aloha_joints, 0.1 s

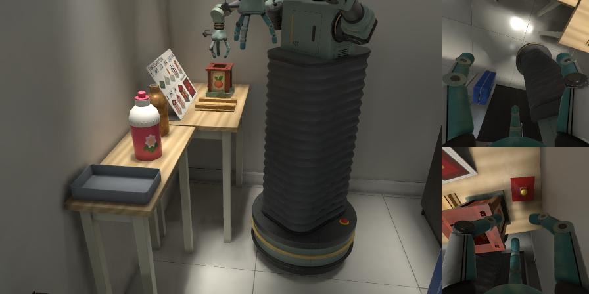R joints 67 128 -99 86 -93 76 -72, 10 -730 945, 2 1 -100, -100 -5 -2, 54, tips 0 -35 146, 30 17 147, -30 17 147. L joints 119 22 -90 95 -104 121 -57, 449 68 1202, 0 0 -100, 0 -100 0, 142, tips 0 82 147, 71 -41 147, -71 -41 147. Torso joints 394. Base. Camera 1321 1089 1465, -52 -72 -45, -81 59 -2
[2.076, 0.386, -1.579, 1.650, -1.813, 2.116, -0.999, 1.00, 0.000, 0.082, 0.147, 0.071, -0.041, 0.147, -0.071, -0.041, 0.147, 1.171, 2.235, -1.723, 1.494, -1.618, 1.330, -1.263, 0.38, 0.000, -0.035, 0.146, 0.030, 0.017, 0.147, -0.030, 0.017, 0.147, 0.394, 0.000, 0.000, 0.000]

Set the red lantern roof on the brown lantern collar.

[2.075, 0.391, -1.578, 1.655, -1.813, 2.115, -0.999, 1.00, 0.000, 0.082, 0.147, 0.071, -0.041, 0.147, -0.071, -0.041, 0.147, 1.278, 2.096, -1.887, 1.254, -1.571, 1.272, -1.413, 0.38, 0.000, -0.035, 0.146, 0.030, 0.017, 0.147, -0.030, 0.017, 0.147, 0.394, 0.000, 0.000, 0.000]
